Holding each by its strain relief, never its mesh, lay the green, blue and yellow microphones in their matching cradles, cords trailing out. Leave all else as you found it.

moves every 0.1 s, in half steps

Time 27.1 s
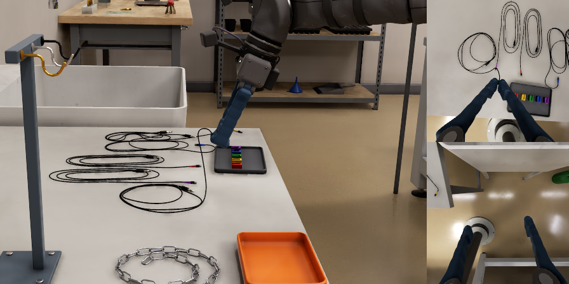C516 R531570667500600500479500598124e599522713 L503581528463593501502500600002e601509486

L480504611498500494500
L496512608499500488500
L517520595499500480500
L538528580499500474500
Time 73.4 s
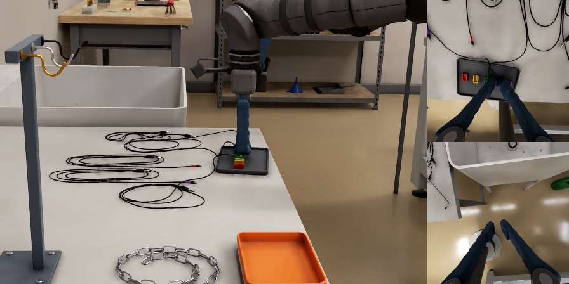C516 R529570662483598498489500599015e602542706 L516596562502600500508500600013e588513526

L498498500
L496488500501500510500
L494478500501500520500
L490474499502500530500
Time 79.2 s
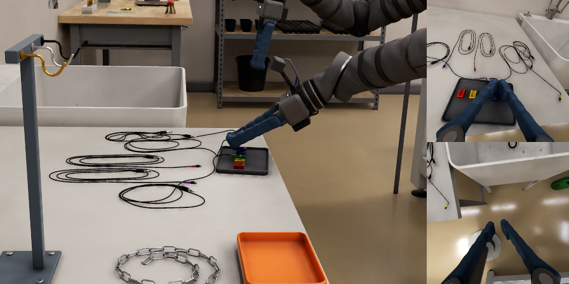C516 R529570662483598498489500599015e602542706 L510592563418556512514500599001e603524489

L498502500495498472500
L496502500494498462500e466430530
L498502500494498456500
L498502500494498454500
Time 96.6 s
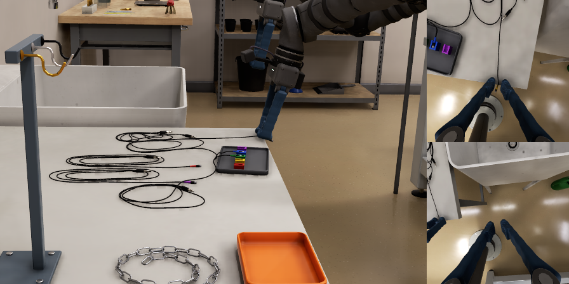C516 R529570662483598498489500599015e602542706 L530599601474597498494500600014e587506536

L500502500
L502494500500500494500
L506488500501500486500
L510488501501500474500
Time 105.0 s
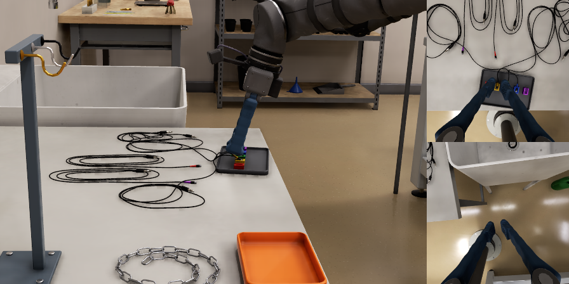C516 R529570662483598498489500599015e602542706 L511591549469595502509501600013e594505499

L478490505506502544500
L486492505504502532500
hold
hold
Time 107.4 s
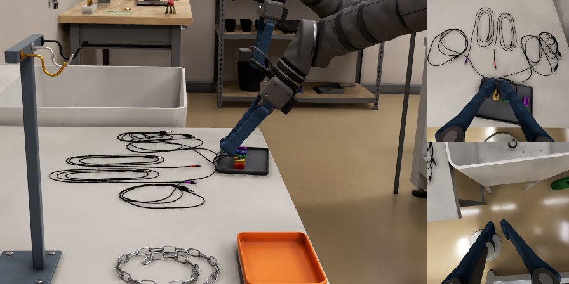C516 R529570662483598498489500599015e602542706 L508591549439579502503500600013e599508490

L502516500501494524500
hold
L502508500
L500502500500500504500
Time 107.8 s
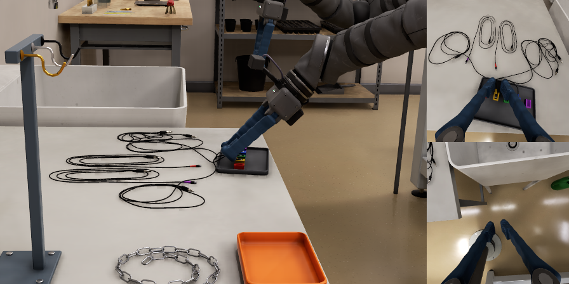C516 R529570662483598498489500599015e602542706 L508593549431572500501500600013e600512488

hold
hold
hold
L498504496501494486500
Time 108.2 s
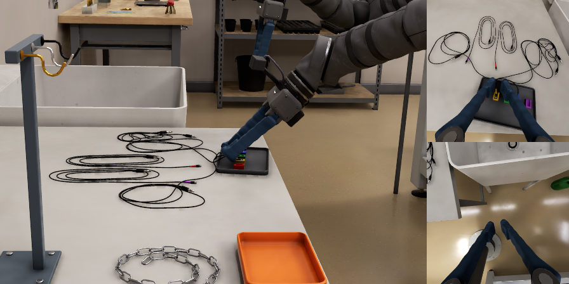C516 R529570662483598498489500599015e602542706 L508593549430572500501500600013e601513488

L498506494501488476500
L498504496501490476500
hold
hold
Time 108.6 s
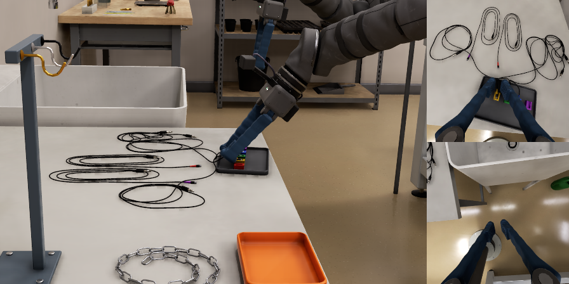C516 R529570662483598498489500599015e602542706 L508594548439579498496500600013e598510491

hold
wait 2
L500500500500500500487
hold
hold
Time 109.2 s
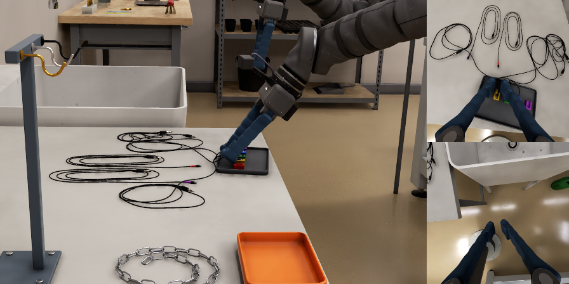C516 R529570662483598498489500599015e602542706 L508594548440580498496500600013e598510492

hold
hold
hold
hold
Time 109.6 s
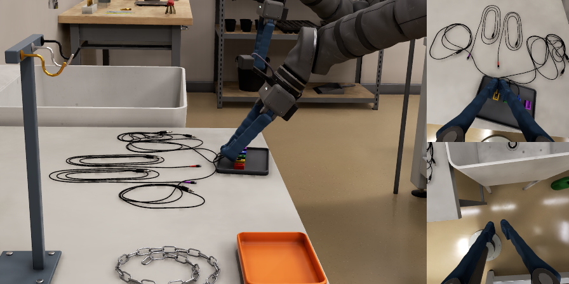C516 R529570662483598498489500599015e602542706 L508594548440580498496500600001e598510492

hold
hold
L498502500499502488500
L498502502499506476500
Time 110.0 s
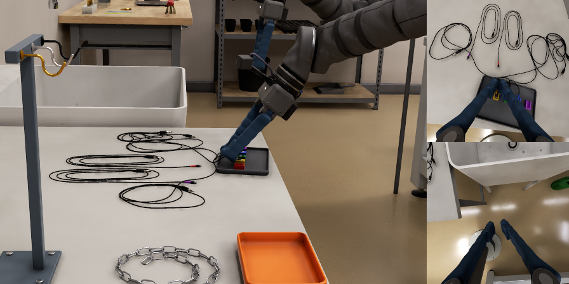C516 R529570662483598498489500599015e602542706 L508594548442582498496500600001e598510492

L498502502500508466500
L498500504502510464500
L500502506502512464500
L500504508500514464500
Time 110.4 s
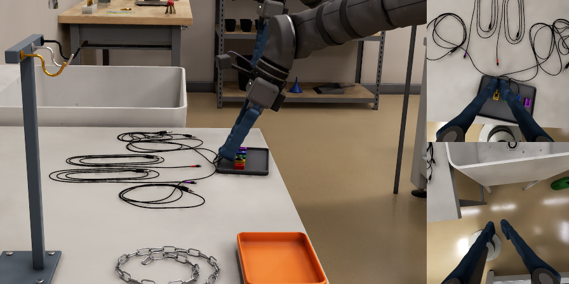C516 R529570662483598498489500599015e602542706 L507594548459591501502500600001e595508497

L500506508500514464500
L500506508498514466500
L500504506499510476500
L500502504499504486500
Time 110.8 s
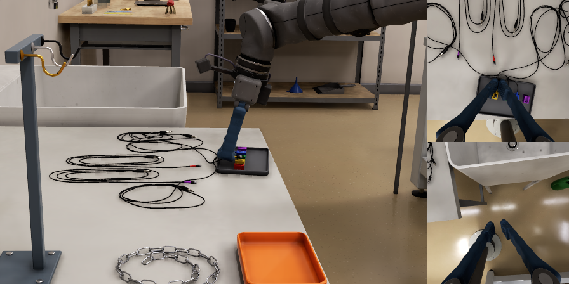C516 R529570662483598498489500599015e602542706 L507595549476597502509500600001e592509506

hold
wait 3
L500502498
hold
L500504498
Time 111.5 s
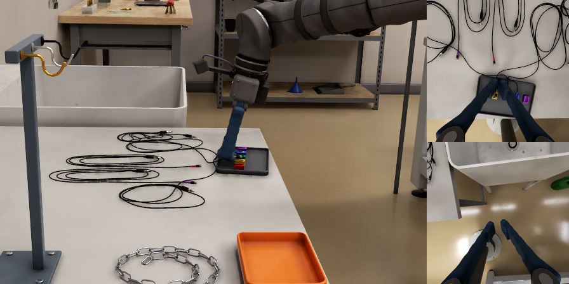C516 R529570662483598498489500599015e602542706 L507595550478597502509500600001e592510508

L498504498
Le500496502
L500504500
hold
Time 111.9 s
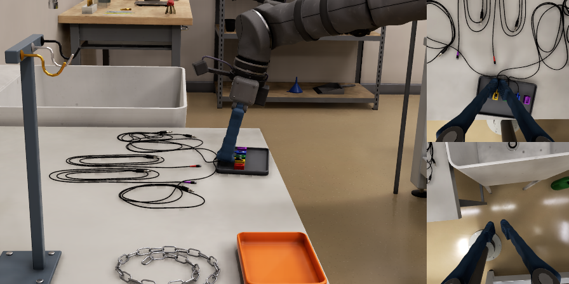C516 R529570662483598498489500599015e602542706 L507596549478597502509500600001e591510508

L502502500
L502502500
hold
L502502500
L502504500
hold
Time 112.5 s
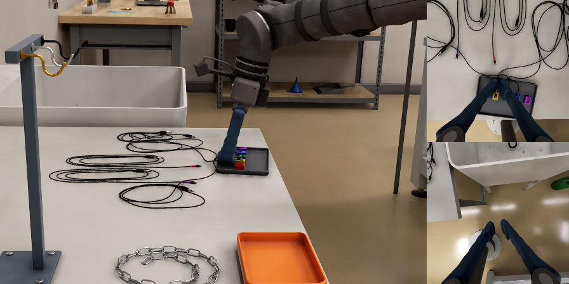C516 R529570662483598498489500599015e602542706 L508597549478597502509500600001e592510508

hold
L500502500
hold
hold
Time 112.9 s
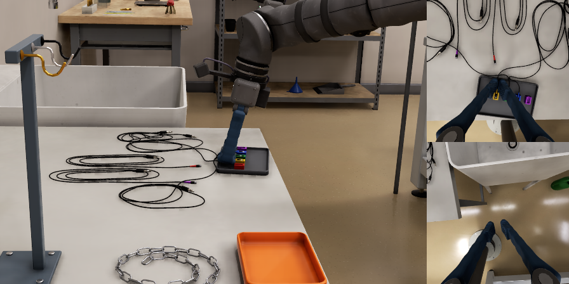C516 R529570662483598498489500599015e602542706 L508597549478597502509500600001e592510508

L500500500500500500510
L500500500500500500507
hold
hold
hold
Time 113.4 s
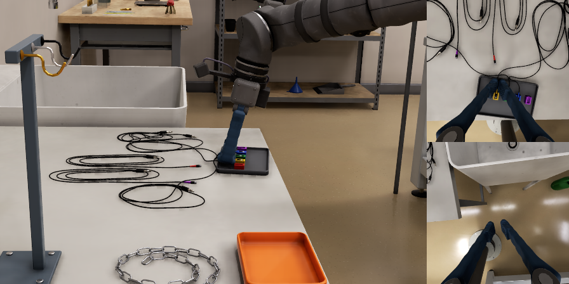C516 R529570662483598498489500599015e602542706 L508597549478597502509500600001e592510508

hold
hold
hold
hold
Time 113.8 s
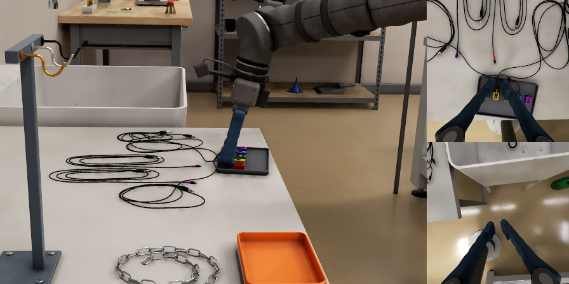C516 R529570662483598498489500599015e602542706 L508597549478597502509500600013e592510508

hold
L500494500500500502500
L498482500500500504500
L498472498501500512500
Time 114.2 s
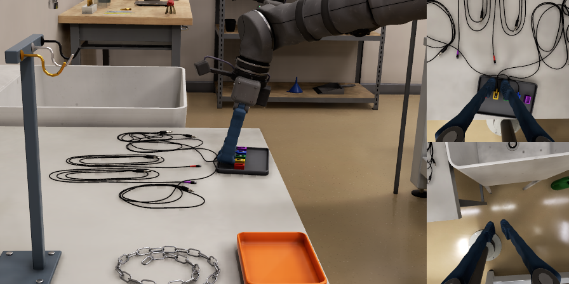C516 R529570662483598498489500599015e602542706 L508596549476597502509500600013e592509507

L498468498503500522500
L502468498502500530500
L504470500504500536500
L506474502504502530500
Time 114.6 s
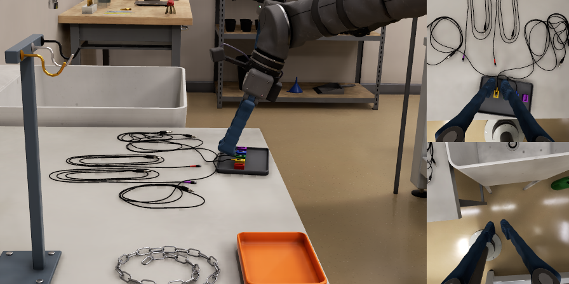C516 R529570662483598498489500599015e602542706 L508590549460592503509501600013e595505498

L504484502503502520500
hold
hold
hold
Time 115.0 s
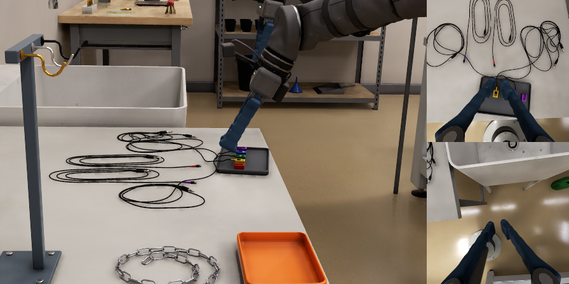C516 R529570662483598498489500599015e602542706 L508589549454589504510500600013e597504494

hold
L499504514500500496500e491496518
L497510528500500494500
L494516538498500492500
L494522538499500490500
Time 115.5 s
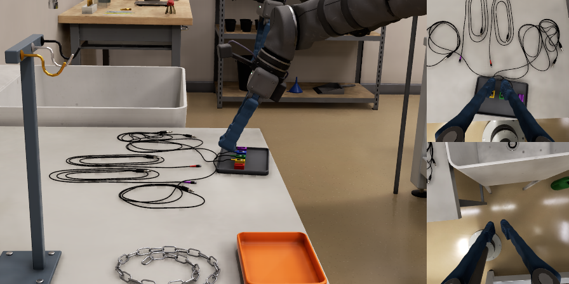C516 R529570662483598498489500599015e602542706 L508590553457590504510500600013e595504497

L497526528
L499526516500498494500
L500524506
L500522502500500498500
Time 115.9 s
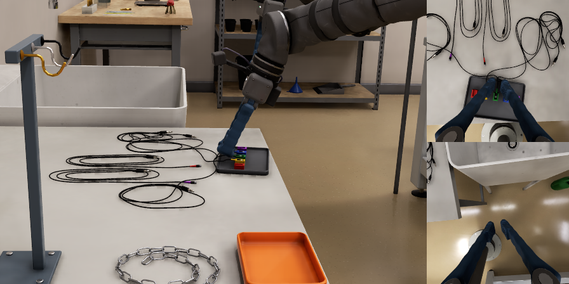C516 R529570662483598498489500599015e602542706 L507594556461592504509500600013e593507503

hold
hold
hold
L500502500
hold
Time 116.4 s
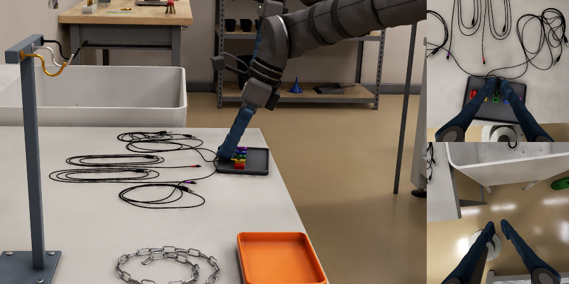C516 R529570662483598498489500599015e602542706 L507596556461592504509500600013e593508503

hold
hold
L500502500500500500487
hold
hold
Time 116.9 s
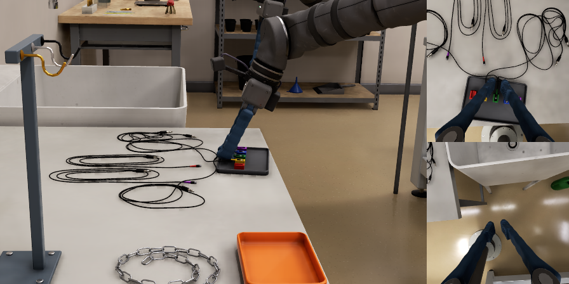C516 R529570662483598498489500599015e602542706 L507597556461592504509500600012e593509503

hold
hold
hold
hold
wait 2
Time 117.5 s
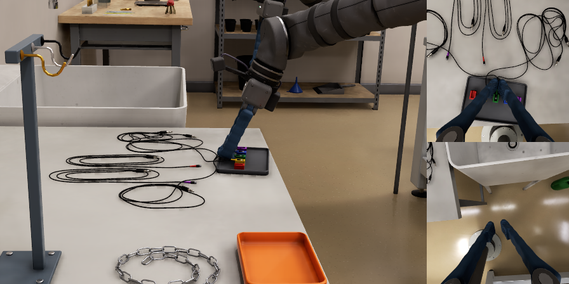C516 R529570662483598498489500599015e602542706 L507597556461592504509500600001e593509503

L502500500
L504500500
L506498498
hold
